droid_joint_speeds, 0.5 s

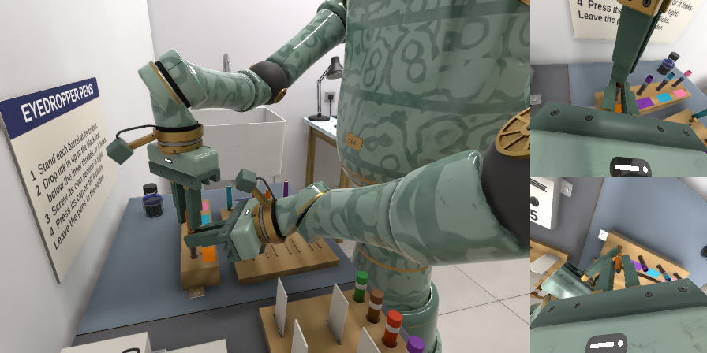R joints 54 -12 -55 59 77 -123 57, 470 65 120, 0 0 -100, 63 -78 0, 17. L joints 54 35 -109 102 -23 -63 -52, 464 68 83, 85 -41 -34, -44 -90 1, 11. Torso joints 450. Base. Camera 451 496 367, -23 -89 -39, -97 25 0

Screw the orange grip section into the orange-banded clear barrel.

[0.07, 0.04, -0.14, 0.00, 0.11, 0.08, -2.23, 0.84, 0.00, 0.00, 0.00, 0.00, 0.00, 0.00, 0.00, 1.00, 0.000, 0.000, 0.000, 0.000]
